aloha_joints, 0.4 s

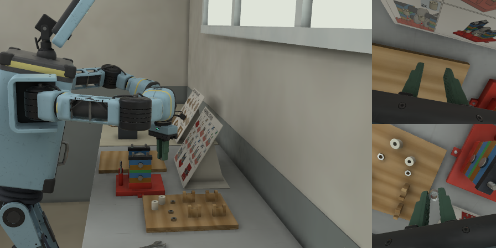R joints 102 41 -92 108 89 -89 -141, 437 -182 172, 0 -2 -100, -46 89 -2, 16. L joints 105 33 -111 79 -83 71 36, 546 226 99, 0 0 -100, -14 -99 0, 35. Torso joints 500. Base. Camera 70 -1742 648, 27 94 -22, 96 -27 3
[1.841, 0.575, -1.942, 1.378, -1.453, 1.248, 0.633, 0.32, 1.772, 0.721, -1.601, 1.891, 1.548, -1.558, -2.454, 0.15, 0.500, 0.000, 0.000, 0.000]

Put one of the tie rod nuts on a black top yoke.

[1.834, 0.570, -1.943, 1.370, -1.452, 1.245, 0.629, 0.32, 1.793, 0.539, -1.573, 1.932, 1.587, -1.583, -2.550, 0.09, 0.502, 0.000, 0.000, 0.000]
